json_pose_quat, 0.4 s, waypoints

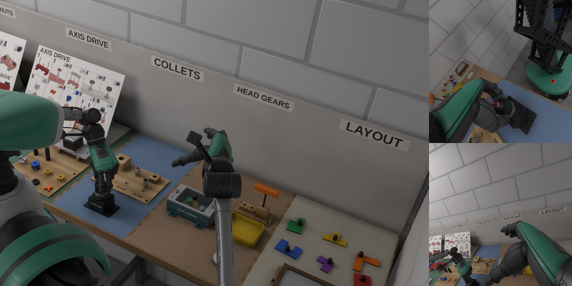R 433 -43 482, -4 85 -52, 94 21 27, 96, tips 15 -12 123, 21 106 124, 4 106 125, -13 107 122, -28 104 102. L 406 362 95, 1 0 -100, 8 100 1, 32, tips 13 -23 124, 24 -70 125, 5 -69 125, -11 -43 55, -22 -42 50. Base. Camera -178 -760 1148, 57 60 -57, 77 -63 10
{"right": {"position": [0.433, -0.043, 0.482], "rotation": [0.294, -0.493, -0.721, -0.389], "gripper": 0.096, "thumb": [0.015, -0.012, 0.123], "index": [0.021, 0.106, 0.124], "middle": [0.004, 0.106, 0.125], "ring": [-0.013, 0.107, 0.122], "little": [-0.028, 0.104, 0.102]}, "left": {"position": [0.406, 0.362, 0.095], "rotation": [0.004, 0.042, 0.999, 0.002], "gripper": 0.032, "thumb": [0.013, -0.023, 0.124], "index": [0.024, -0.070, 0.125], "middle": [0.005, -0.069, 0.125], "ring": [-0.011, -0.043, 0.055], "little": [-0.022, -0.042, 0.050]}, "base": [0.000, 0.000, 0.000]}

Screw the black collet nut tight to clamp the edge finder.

{"right": {"position": [0.431, -0.043, 0.483], "rotation": [0.294, -0.492, -0.721, -0.389]}, "left": {"position": [0.403, 0.362, 0.095], "rotation": [0.000, 0.482, 0.876, 0.004], "gripper": 0.017, "thumb": [0.015, -0.032, 0.122], "index": [0.024, -0.066, 0.124], "middle": [0.006, -0.064, 0.124], "ring": [-0.010, -0.043, 0.056], "little": [-0.021, -0.042, 0.050]}}
